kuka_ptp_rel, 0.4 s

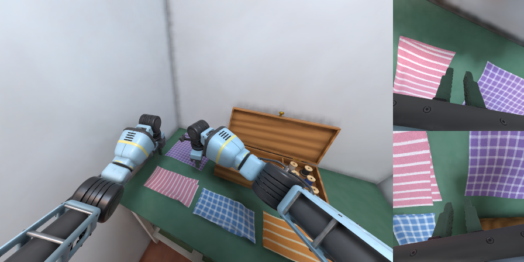R joints 80 -2 -60 52 50 -95 -30, 568 -11 78, 0 -1 -100, 97 -25 0, 20. L joints 71 4 -22 54 20 -104 90, 619 198 82, 0 0 -100, 97 -26 0, 20. Torso joints 475. Base. Head 0 38. Camera 150 0 609, 79 0 -61, 0 -100 0

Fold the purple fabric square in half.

R: PTP_REL {A1 -0.38, A2 0.69, A3 0.00, A4 2.02, A5 -0.05, A6 -0.65, A7 0.91}
L: PTP_REL {A1 -0.78, A2 0.29, A3 0.06, A4 2.08, A5 0.02, A6 -0.97, A7 0.43}
SET_base({forward 94.0, left 26.9, turn_left -7.79})
